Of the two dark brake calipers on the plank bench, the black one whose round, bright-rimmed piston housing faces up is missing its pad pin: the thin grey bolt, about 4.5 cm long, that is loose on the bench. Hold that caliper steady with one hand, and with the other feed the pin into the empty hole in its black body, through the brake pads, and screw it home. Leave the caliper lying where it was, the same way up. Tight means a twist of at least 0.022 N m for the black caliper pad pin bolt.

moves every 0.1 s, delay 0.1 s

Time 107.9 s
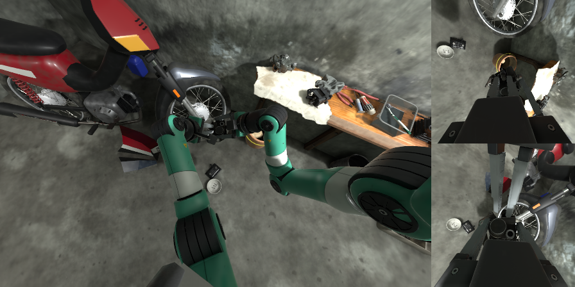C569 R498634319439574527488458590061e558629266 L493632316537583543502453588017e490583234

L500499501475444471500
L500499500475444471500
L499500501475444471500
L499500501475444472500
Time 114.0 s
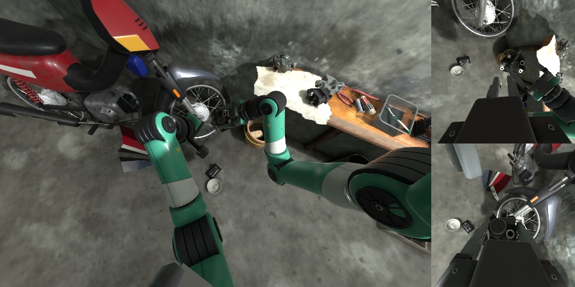C569 R502636335441576526496466594061e556626278 L491618310537583543557444560017e489587231

R525496552493510501500 L500499501500500500500
R529495551493509502500
R532494549493509502500
R535492547494509502500
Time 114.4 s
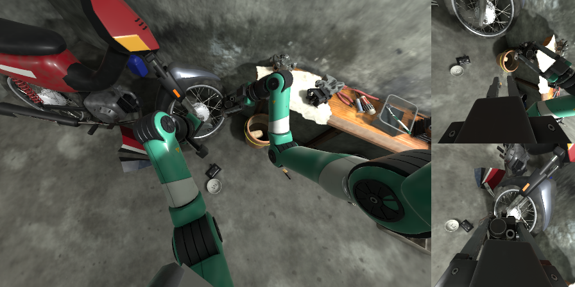C569 R511635354442577525508475597061e558620291 L491618310537583543557444560017e489587231

R537491544494509502500
R540491541494509503500 L500500500
R543490539494509504500
R545490536495509504500
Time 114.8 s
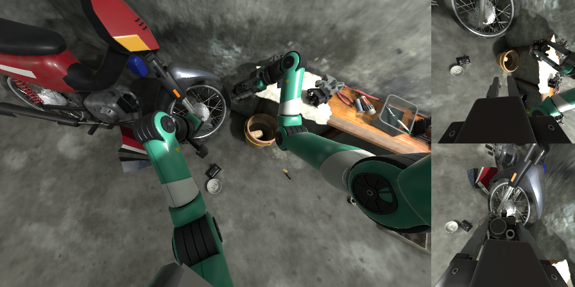C569 R523633368442577524518483597061e563615300 L491618310537583543557444560017e489587231

R547490534495509504500
R548490531495509504500
R550491529495509504500
R551494525496509505500
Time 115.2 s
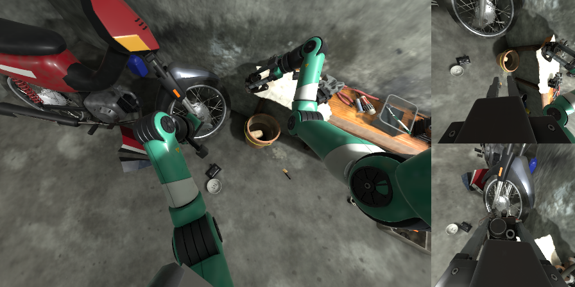C569 R543630381440576526530492595061e574604311 L491618310537583543557444560017e489587231

R551498522496509505500
R546503517497508505500
R537507513497507503500
R525511508498505502500
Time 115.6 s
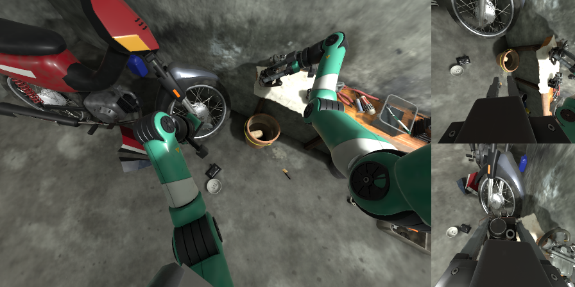C569 R560631388438573528540499592061e584597314 L491618310537583543557444560017e489587231

R515511505
R508511503
R505508502500501500500
R503506502
